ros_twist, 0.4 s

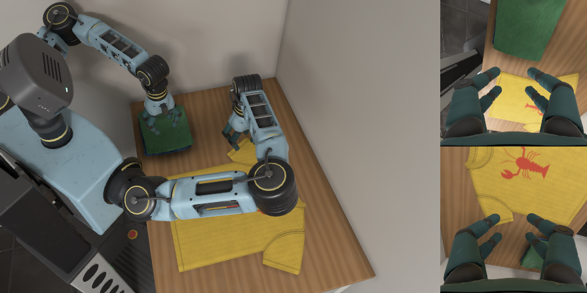R 434 -266 190, -1 0 -100, -91 42 1, 41, tips 19 -29 131, 19 29 131, -19 29 131, -19 -29 131. L 343 -28 196, 0 1 -100, 91 -42 0, 42, tips 19 29 131, 19 -29 131, -19 -29 131, -19 29 131. Base. Camera -121 -551 1033, 48 32 -82, 56 -83 1

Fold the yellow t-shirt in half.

right_twist: {linear: {x: 0.058, y: 0.014, z: -0.049}, angular: {x: 0.01, y: -0.02, z: 0.70}}
right_gripper: {position: 0.042}
right_thumb: {thumb_x: 0.000, thumb_y: 0.000, thumb_z: 0.000}
right_index: {index_x: 0.000, index_y: 0.000, index_z: 0.000}
right_middle: {middle_x: 0.000, middle_y: 0.000, middle_z: 0.000}
right_ring: {ring_x: 0.000, ring_y: 0.000, ring_z: 0.000}
left_twist: {linear: {x: -0.040, y: -0.037, z: -0.050}, angular: {x: 0.01, y: 0.00, z: 0.70}}
left_gripper: {position: 0.042}
left_thumb: {thumb_x: 0.000, thumb_y: 0.000, thumb_z: 0.000}
left_index: {index_x: 0.000, index_y: 0.000, index_z: 0.000}
left_middle: {middle_x: 0.000, middle_y: 0.000, middle_z: 0.000}
left_ring: {ring_x: 0.000, ring_y: 0.000, ring_z: 0.000}
cmd_vel: {linear: {x: 0.000, y: 0.000}, angular: {z: 0.000}}
